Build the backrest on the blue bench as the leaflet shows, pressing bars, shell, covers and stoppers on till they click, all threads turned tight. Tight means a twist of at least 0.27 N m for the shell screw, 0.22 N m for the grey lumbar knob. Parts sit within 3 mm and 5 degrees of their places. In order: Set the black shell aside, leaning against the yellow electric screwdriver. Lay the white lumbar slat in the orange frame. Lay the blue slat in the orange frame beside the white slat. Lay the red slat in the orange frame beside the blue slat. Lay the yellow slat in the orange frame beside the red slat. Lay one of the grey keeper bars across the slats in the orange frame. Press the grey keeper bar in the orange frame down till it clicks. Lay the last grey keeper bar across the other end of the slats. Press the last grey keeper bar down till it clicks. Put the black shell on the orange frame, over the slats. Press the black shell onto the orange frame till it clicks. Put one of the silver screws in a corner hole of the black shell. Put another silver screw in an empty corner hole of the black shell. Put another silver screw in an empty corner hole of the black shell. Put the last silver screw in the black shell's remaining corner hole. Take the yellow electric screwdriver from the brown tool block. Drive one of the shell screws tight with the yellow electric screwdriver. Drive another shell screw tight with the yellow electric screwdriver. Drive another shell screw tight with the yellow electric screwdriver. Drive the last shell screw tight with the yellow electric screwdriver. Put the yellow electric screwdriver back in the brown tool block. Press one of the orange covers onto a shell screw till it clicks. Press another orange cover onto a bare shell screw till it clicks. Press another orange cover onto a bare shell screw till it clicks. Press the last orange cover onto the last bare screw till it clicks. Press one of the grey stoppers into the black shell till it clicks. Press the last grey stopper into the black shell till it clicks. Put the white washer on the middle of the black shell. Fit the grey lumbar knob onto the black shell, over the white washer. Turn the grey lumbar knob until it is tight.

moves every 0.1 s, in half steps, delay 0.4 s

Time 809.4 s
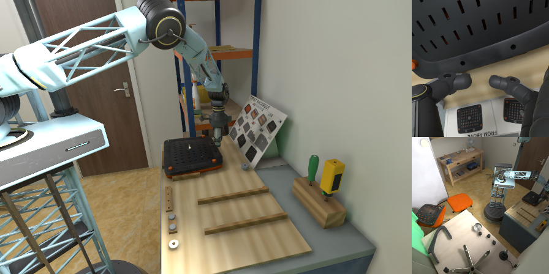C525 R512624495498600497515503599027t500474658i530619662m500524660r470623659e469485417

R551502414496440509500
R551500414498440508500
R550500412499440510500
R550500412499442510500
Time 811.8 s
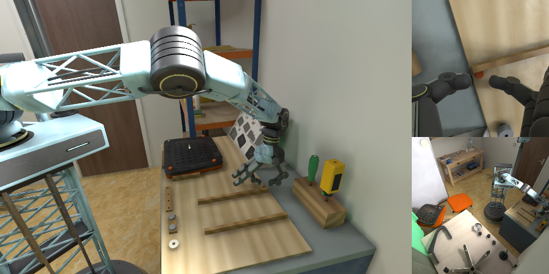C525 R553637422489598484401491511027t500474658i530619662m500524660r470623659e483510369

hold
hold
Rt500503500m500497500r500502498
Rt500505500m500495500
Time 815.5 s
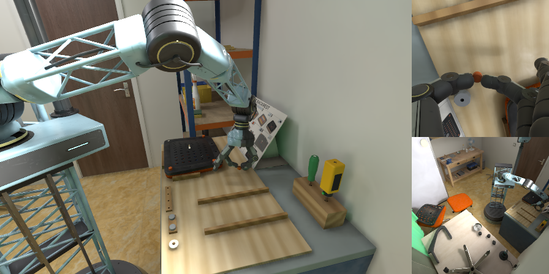C525 R526628446490598484401492511010t500477658i530600674m500511660r470605672e480495378

R408484580e485484558
R410484579e484486559
R410486579e482488560
R410484579e481492562
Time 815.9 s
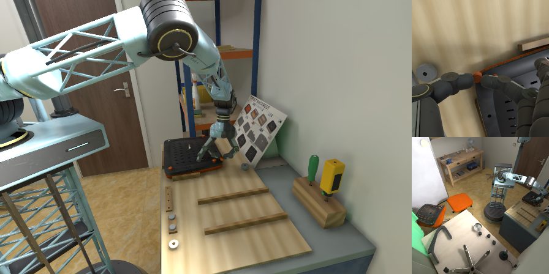C525 R511625460490598484401492511010t500477658i530600674m500511660r470605672e478489387

R408484580e480494563
R410484579e478496564
R410486579500498500500e474496566
R410484579e473498567
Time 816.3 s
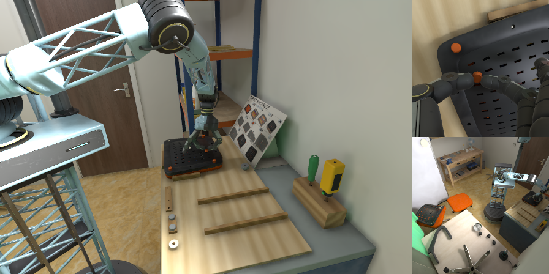C525 R493622477490598484401492511010t500477658i530600674m500511660r470605672e475486399

R410484579
R410484579
R410486579
R408488580501500502500
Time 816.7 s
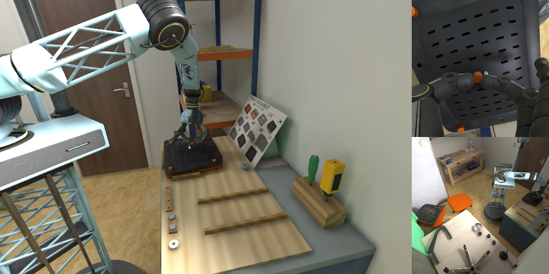C525 R472619496490598484401492510010t500477658i530600674m500511660r470605672e470485413

R409496578e465516570
R420520569m500496499e470534567
R437544554
R463562531
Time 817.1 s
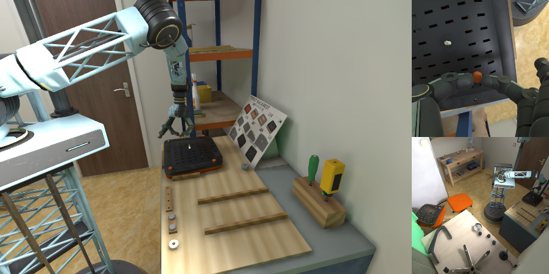C525 R457616510490598483401492510010t500477658i530600674m500511660r470605672e464484427

R487562513
R498542501
hold
hold
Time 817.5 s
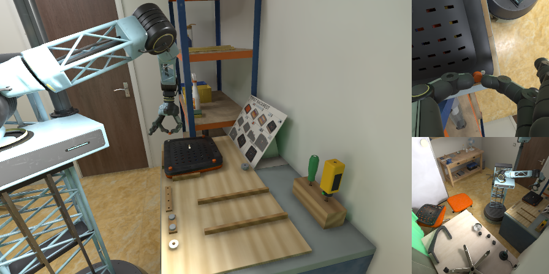C525 R440618526490598483401491510010t500478658i530600674m500511660r470605672e457490441

hold
hold
R496498498500498500500
R493496497
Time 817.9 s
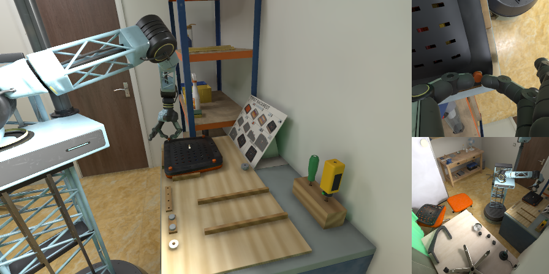C525 R437628529490598483401491510010t500478658i530600674m500511661r470605672e456496445

R493496497
hold
hold
hold
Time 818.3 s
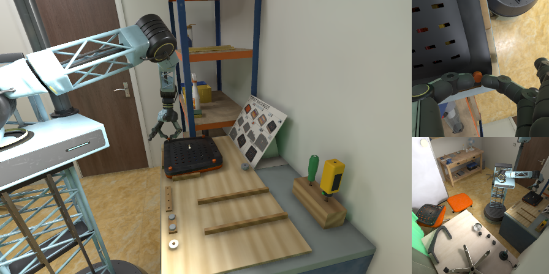C525 R437628528490598483401491509010t500478658i530600674m500511661r470605672e456495445

R500502500
R500504500
R500506500
R500506500
R499506498
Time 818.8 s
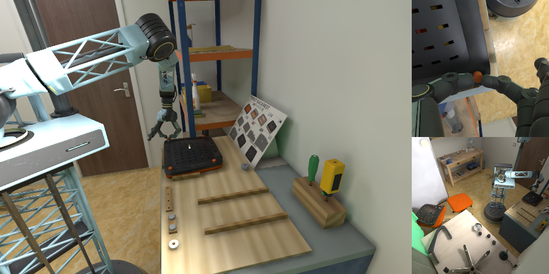C525 R436627528490598483401491509010t500478658i530600674m500511661r470605672e456495445

R499506498
R500506500
R500506500m500495497
R500508500
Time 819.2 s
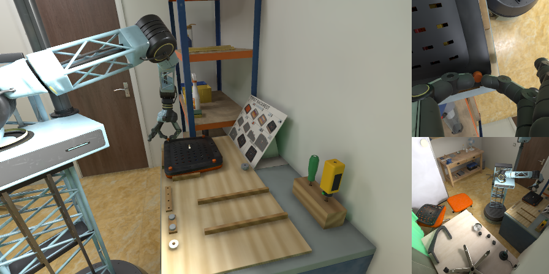C525 R436629528490598483401491509010t500478658i530600674m500511661r470605672e456496445

R499508498
R497510499
R497512499
hold
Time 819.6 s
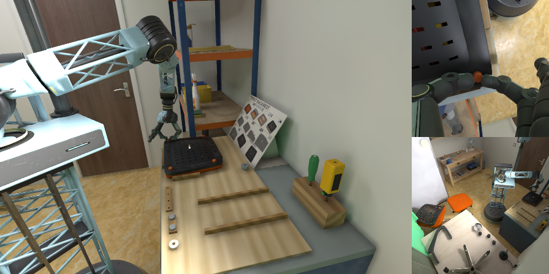C525 R436630528490598483401491509010t500478658i530600674m500511661r470605672e456496445

hold
hold
R499504498
R499500498t500502500m500496499r500505497
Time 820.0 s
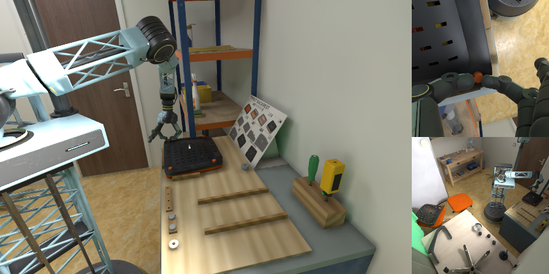C525 R436630528490598484401492509011t500478657i530600674m500512660r470605672e456497446

Rt500501500m500499500r500502499
Rt500499500m500501500r500501500
Rr500498501
Rt500498500m500502500
Rt500498500m500502500r500498501
Rt500496500i500503498m500505500r500501500
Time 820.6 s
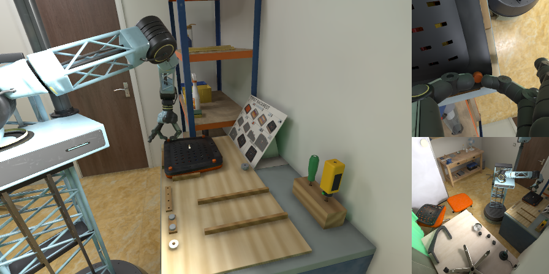C525 R436630528490598483401491509010t500478657i530600674m500512660r470606672e456496446

R498498501t500493500i500510494m500509500r500508495
Rt500495500i500515490m500509500r500514490
Rt500498500i500518488m500507500r500515489
Rt500501500i500515490
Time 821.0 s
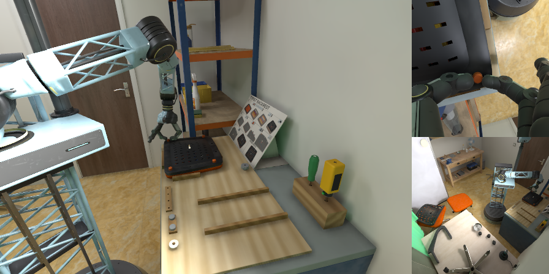C525 R436630528490598483401491509013t500477657i530600674m500513660r470604672e456497446

Rt500503501i500510493r500509493
Ri500505496
Ri500502498r500504496
Rr500503497
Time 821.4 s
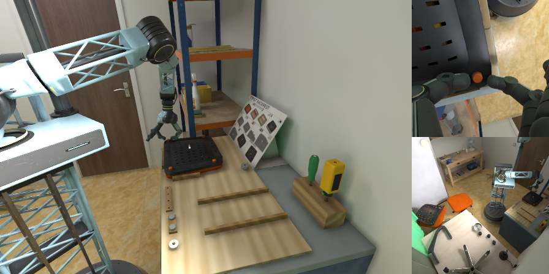C525 R436630528490598483401491509026t500472657i530611667m500521660r470613667e456497446

Ri500503497
hold
hold
R505486476501510497500t500497500m500503500
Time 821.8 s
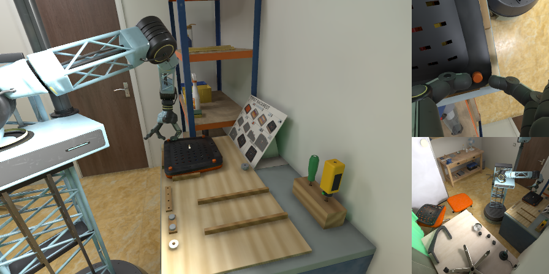C525 R436630528490598483401491509026t500474658i530623659m500523660r470622659e456497446

R510474450500518496500
R517472423499530494500e522442443
R518484405499540494500
R523492398499548491500
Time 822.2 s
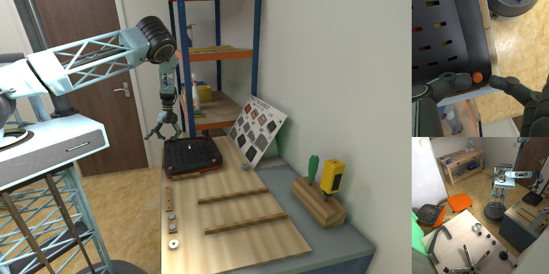C525 R436630528490598483401491509026t500474658i530622659m500523660r470624657e456497446

R522492396499550491500
R519490398499552491500
R520490400498556492500
R521490402497558490500
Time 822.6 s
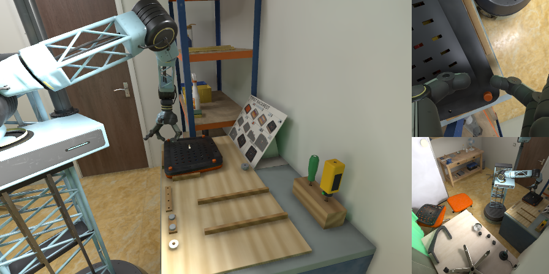C525 R439626512491599485405496532031t500472658i530622659m500526660r470624657e459486436

R520490404498558489500
R519492403499560491500e485442455
R520492404499560491500e483446456
R520492404500562493500e479446461
